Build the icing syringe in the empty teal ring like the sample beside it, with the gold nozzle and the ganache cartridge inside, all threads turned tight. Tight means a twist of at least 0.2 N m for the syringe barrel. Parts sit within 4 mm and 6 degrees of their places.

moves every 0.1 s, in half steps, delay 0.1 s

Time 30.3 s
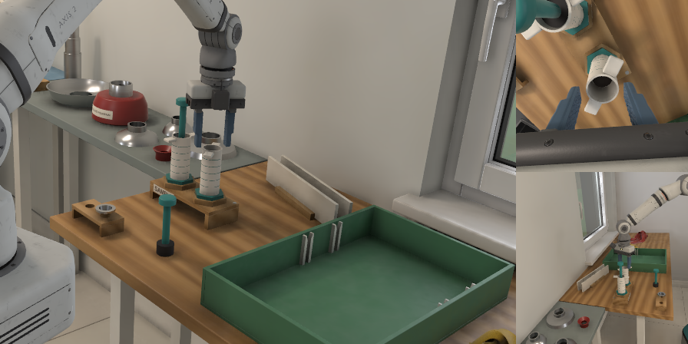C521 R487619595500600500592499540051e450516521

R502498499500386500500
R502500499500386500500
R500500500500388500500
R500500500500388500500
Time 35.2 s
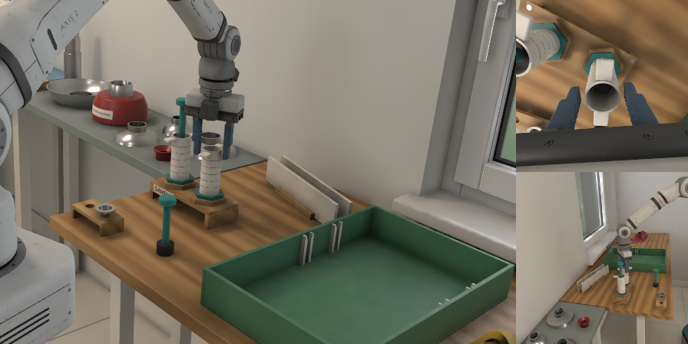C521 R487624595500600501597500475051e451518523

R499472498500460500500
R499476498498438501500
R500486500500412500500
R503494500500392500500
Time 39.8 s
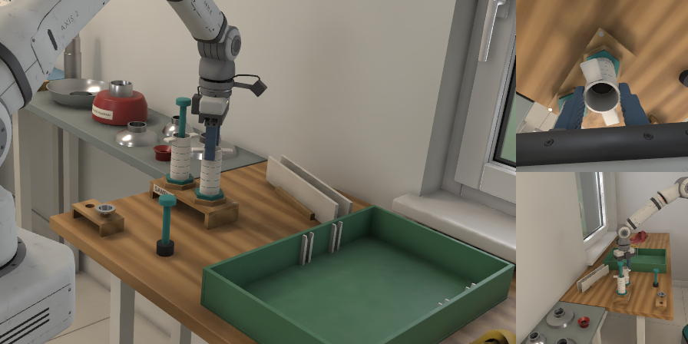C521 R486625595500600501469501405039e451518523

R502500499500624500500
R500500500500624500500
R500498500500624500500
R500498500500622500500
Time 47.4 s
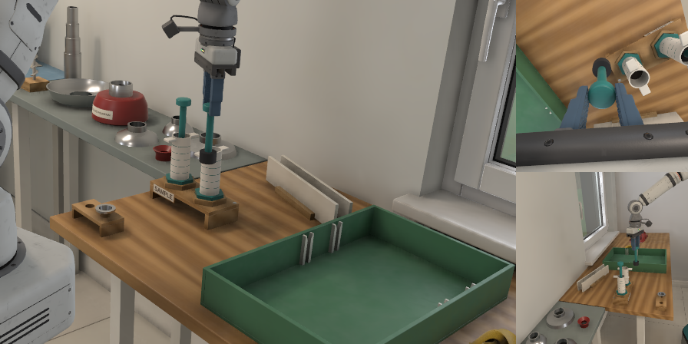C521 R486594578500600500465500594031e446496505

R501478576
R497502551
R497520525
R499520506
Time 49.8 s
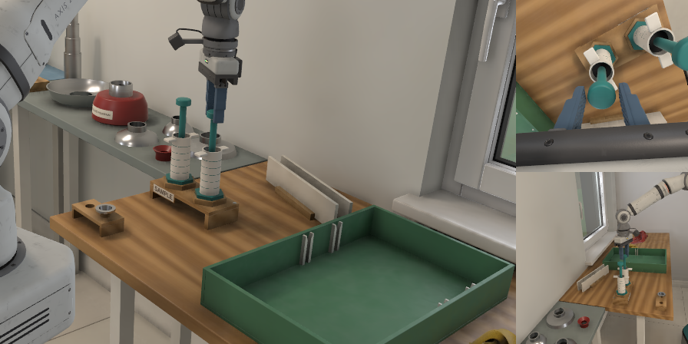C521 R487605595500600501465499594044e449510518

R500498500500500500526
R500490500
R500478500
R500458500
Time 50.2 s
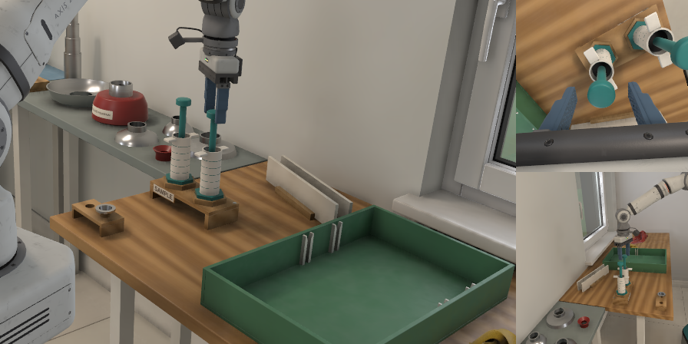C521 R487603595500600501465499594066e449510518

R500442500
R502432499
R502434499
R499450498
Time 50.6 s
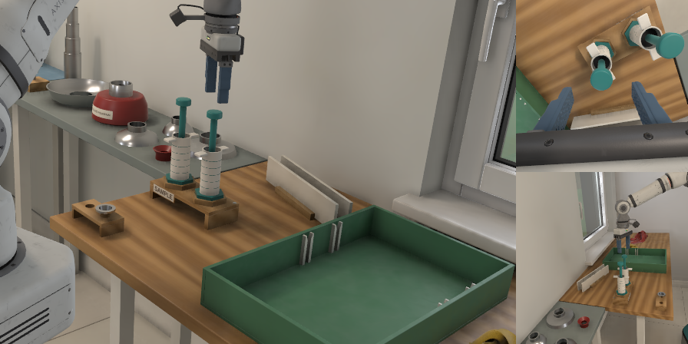C521 R487592595500600501465499594070e447506515

R498468501
R500486500
R500496500
hold
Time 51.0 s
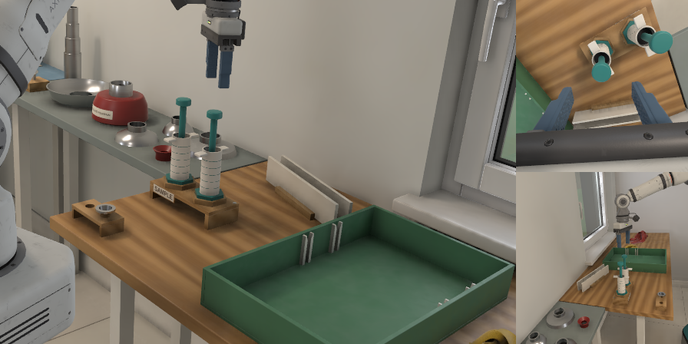C521 R487586595500600501465499594070e447504514

hold
hold
hold
hold
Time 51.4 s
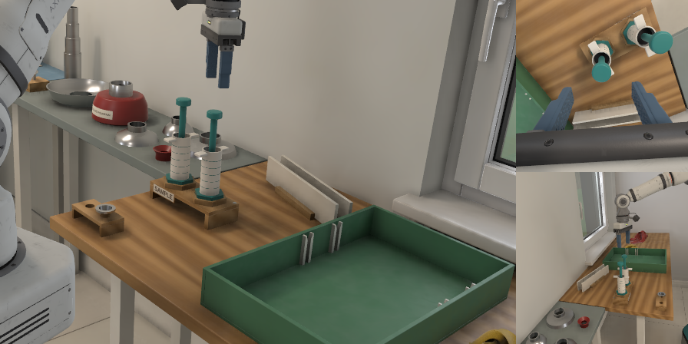C521 R487586595500600501465499594070e447504514

hold
hold
hold
hold
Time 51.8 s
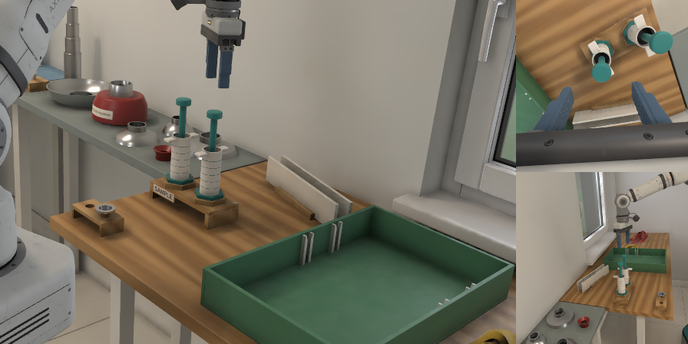C521 R487586595500600501465499594070e447504514

done
